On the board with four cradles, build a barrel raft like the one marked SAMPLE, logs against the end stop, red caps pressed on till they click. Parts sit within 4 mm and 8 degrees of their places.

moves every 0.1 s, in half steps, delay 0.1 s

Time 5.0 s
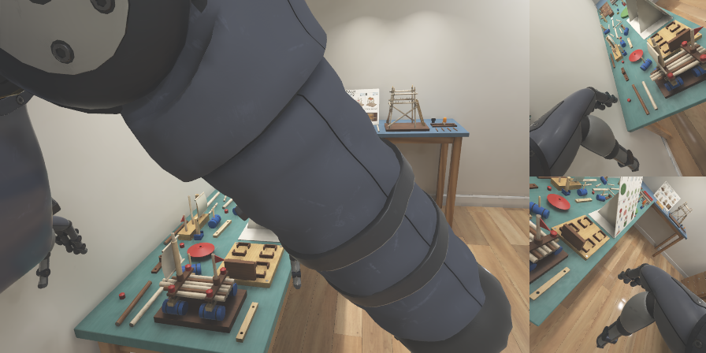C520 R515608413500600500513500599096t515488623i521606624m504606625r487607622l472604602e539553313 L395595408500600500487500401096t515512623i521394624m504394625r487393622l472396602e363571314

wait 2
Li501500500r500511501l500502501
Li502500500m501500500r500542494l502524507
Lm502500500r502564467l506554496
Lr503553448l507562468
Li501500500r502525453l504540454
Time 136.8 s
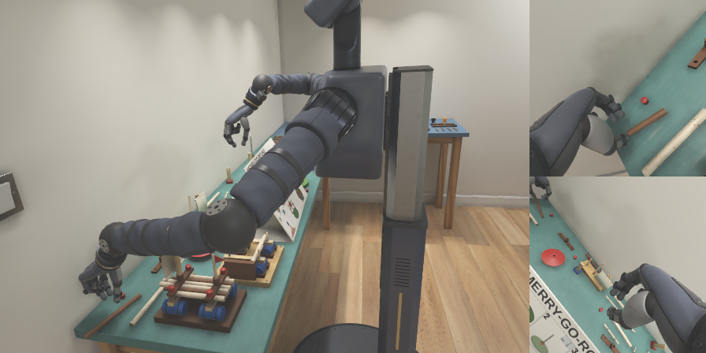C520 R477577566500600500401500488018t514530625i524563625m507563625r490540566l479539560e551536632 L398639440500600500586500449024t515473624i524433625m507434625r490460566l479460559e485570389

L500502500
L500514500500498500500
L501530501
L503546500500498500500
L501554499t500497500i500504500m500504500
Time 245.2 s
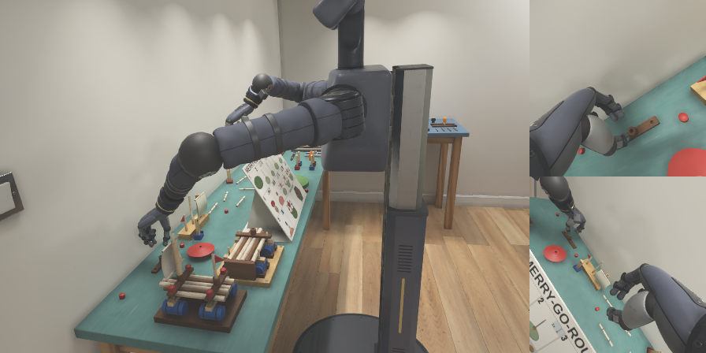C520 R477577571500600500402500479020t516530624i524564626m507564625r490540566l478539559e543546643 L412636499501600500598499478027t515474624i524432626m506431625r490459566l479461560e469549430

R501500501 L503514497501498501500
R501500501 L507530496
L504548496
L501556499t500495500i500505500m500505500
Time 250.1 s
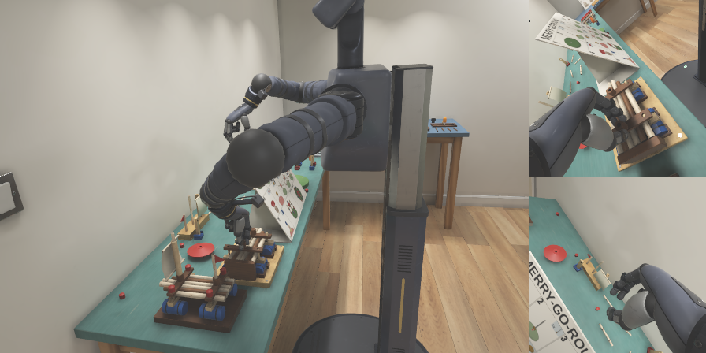C520 R476577571500600500402500480020t516530624i524564626m507564625r490540566l478539559e543546643 L481627475501600500474500403010t515468625i524442626m506442626r490458558l478459553e499541390

L500514500
L500516500
L500512500t501494498i499504498m500502499
Lt500498500i500501500m500501500
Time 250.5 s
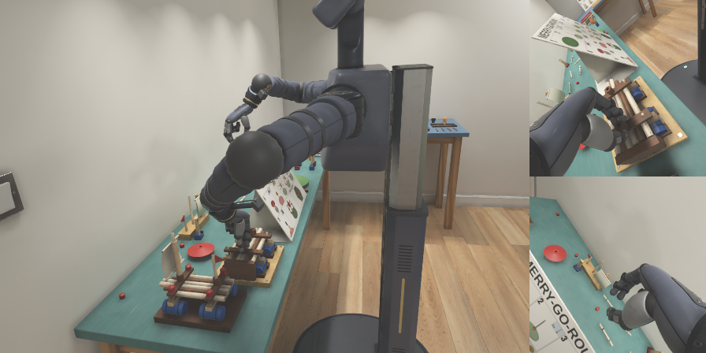C520 R476577571500600500402500480020t516530624i524564626m507564625r490540566l478539559e543546643 L481630475501600501473501404010t515468625i524442626m506442626r490458558l478459553e498542391

Lt500501500i500499500m500499500
Lt500502500i500498500m500498500
Lt500503500i500497500m500496500
Lt500504500i500495500m500495500
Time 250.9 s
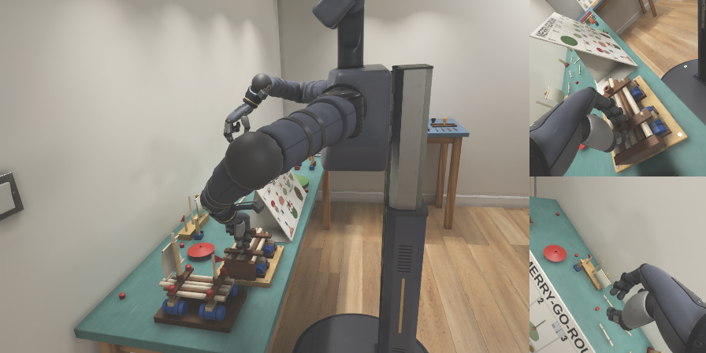C520 R476577571500600500402500480020t516530624i524564626m507564625r490540566l478539559e543546643 L481630475501600501473501404015t515470625i524440626m506440626r490458558l478459553e498542391

Lt500503500i500494500r500500502l500501502
Lt500500499i500496499r500500504
Lr500501504l500501505
Lr500500504
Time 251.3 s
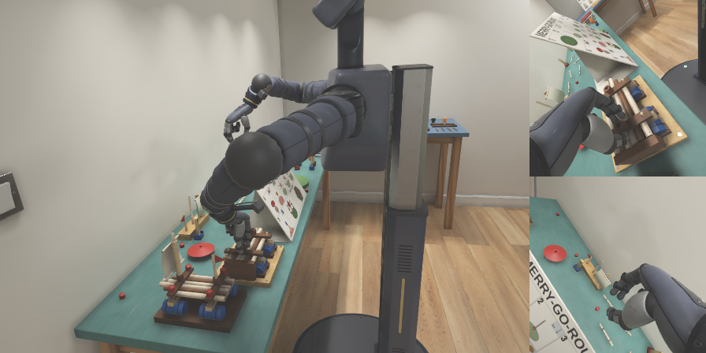C520 R476577571500600500402500480020t516530624i524564626m507564625r490540566l478539559e543546643 L481630475501600501473501404021t515472624i524435625m506436626r490458561l478460555e498542391

Lt500499500l501501504
Li500501500m500500499r500500502
Lr500500502
Lr500501501l500500501
Lr500501501
L500496500r500501501
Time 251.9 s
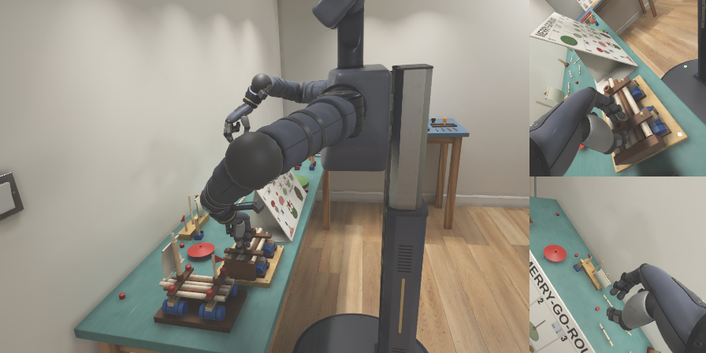C520 R476577571500600500402500480020t516530624i524564626m507564625r490540566l478539559e543546643 L481630475501600501473501404020t515471624i524436625m506436625r490459565l479461559e498542391

L497474500
L489452502501494499500t500503500i500496500m500496500
L460442509500474500500
L428444516500454500500
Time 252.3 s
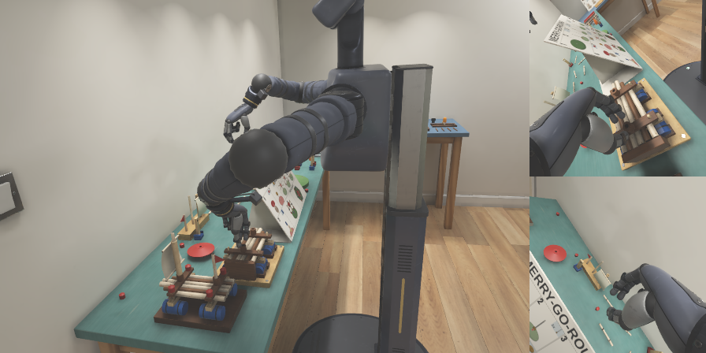C520 R477577571500600500402500480020t516530624i524564626m507564625r490540566l478539559e543546643 L477622476501600501482502402024t515473624i524433625m506433625r490460566l479461560e500540389

L408448521500444500500
L404454519500438500500
L406460515499436501500e478474517
L412466512499436501500e472470523
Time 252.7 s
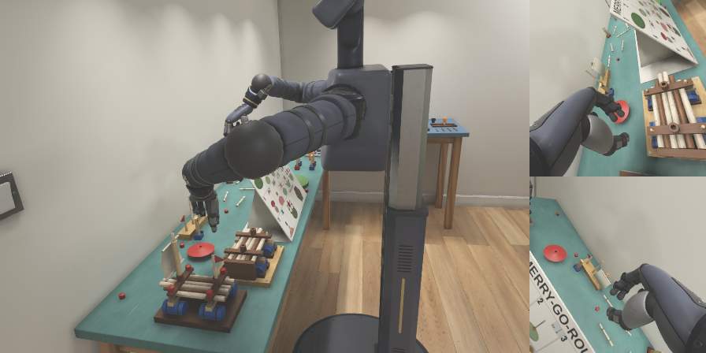C520 R476577571500600500402500480020t516530624i524564626m507564625r490540566l478539559e543546643 L456611480501600501528501404027t515474624i524432625m506432625r490460566l479461560e497535391

L417476510499436501500e472478523
L422488503500436500500
L427496496500436500500
L431500489499436501500
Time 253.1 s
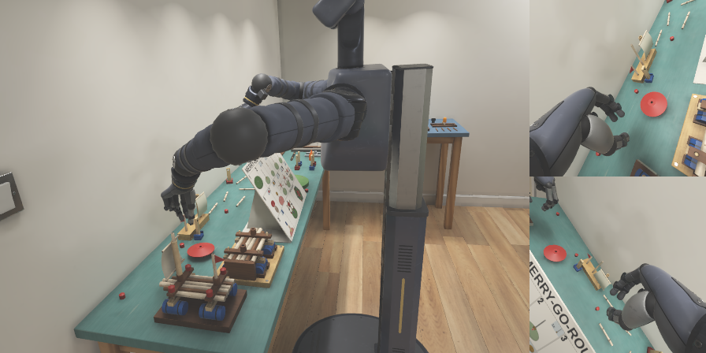C520 R476577571500600500402500480020t516530624i524564626m507564625r490540566l478539559e543545643 L440608481501600502565501424027t515474624i524432625m506432625r490460566l479461560e492533395

L431502484499436501500
L433504480499436501500
L435514473499436501500
L435526467499436501500e470512532
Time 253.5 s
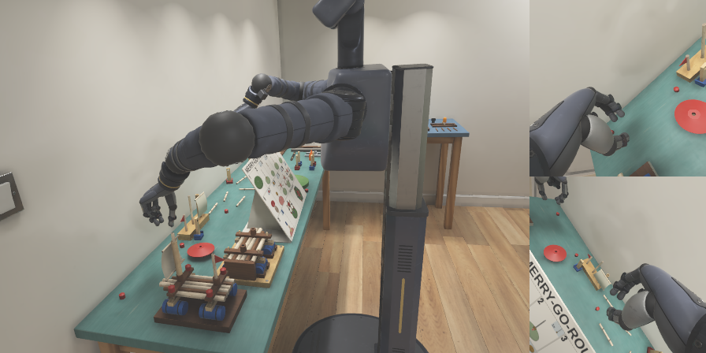C520 R477577571500600500402500480020t516530624i524564626m507564625r490540566l478539559e543546643 L423609477500600501595500469027t515474624i524432625m506432625r490460566l479461560e485535402

L434544463497436500500e464516541
L436558458497436500500e461522546
L437570457497436500500
L437578454497438500500
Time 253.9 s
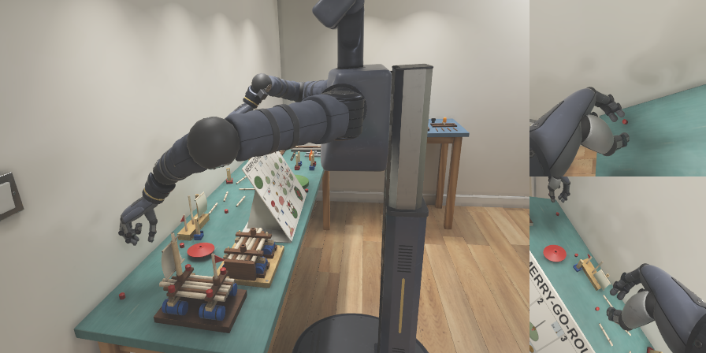C520 R476577571500600500402500480020t516530624i524564626m507564625r490540566l478539559e543546643 L409620468500600501598500517027t515474624i524432625m506432625r490460566l479461560e477540412

L440580454497440500500
L444578456499444501500
L458562465499456501500
L473544476499470499500
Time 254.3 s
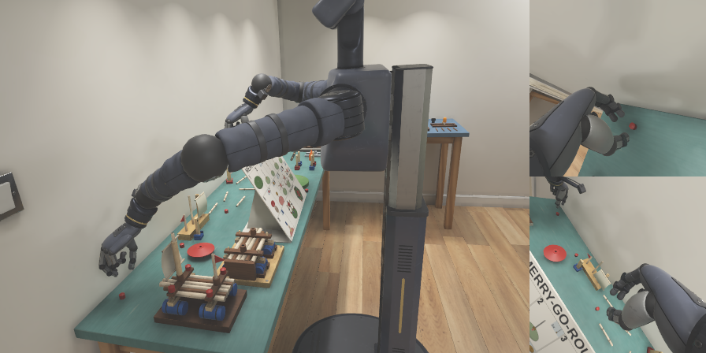C520 R476577571500600500402500480020t516530624i524564626m507564625r490540566l478539559e543546643 L397635460500600500585500552027t515474624i524432625m506432625r490460566l479461560e472548422

L488524487499484499500
hold
hold
hold
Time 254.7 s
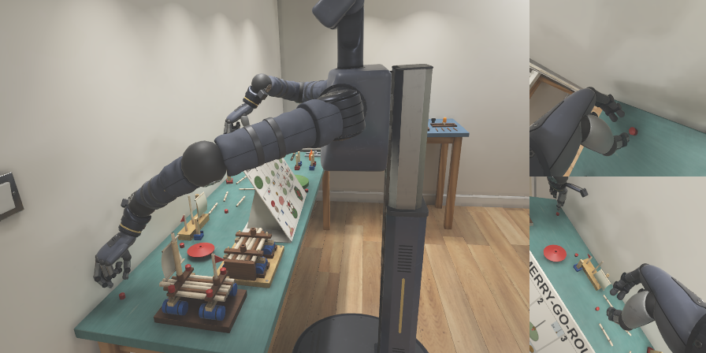C520 R476577571500600500402500480020t516530624i524564626m507564625r490540566l478539559e543546643 L395639458500600500579500561027t515474624i524432625m506432625r490460566l479461560e471553427

hold
hold
L503514500e497500508
L507530502
L504546502
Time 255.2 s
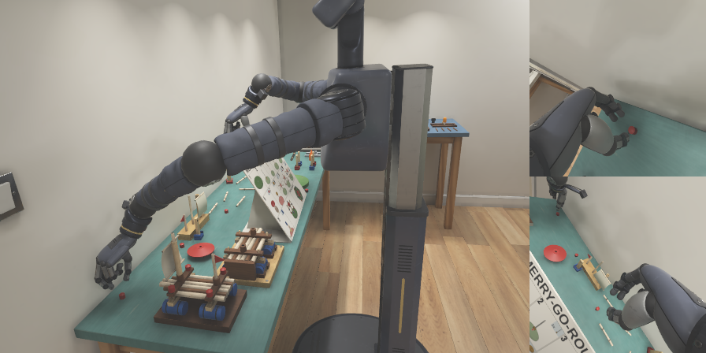C520 R476577571500600500402500480020t516530624i524564626m507564625r490540566l478539559e543545643 L395642458501600500580500561027t515474624i524432625m506432625r490460566l479461560e470554429

L500556500t500495500i500504500m500503500
L500544500m500504500
L501524501t500495500i500505500m500504500
Lt500496500i500505500m500504500
